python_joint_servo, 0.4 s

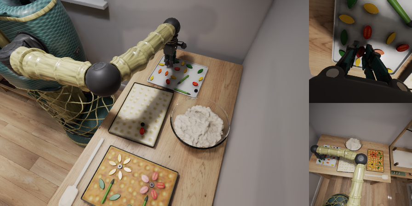R joints 102 18 77 96 -79 -80 -91, 723 101 46, 1 0 -100, -23 -97 0, 20. Torso joints 566. Camera 836 -698 802, -15 54 -83, 98 22 -4
arm.servo_j([1.789, 0.315, 1.340, 1.667, -1.382, -1.388, -1.596])
arm.gripper.move(0.020)
torso.move(0.566)

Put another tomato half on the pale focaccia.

arm.servo_j([1.839, 0.482, 1.342, 1.803, -1.365, -1.415, -1.516])
arm.gripper.move(0.019)
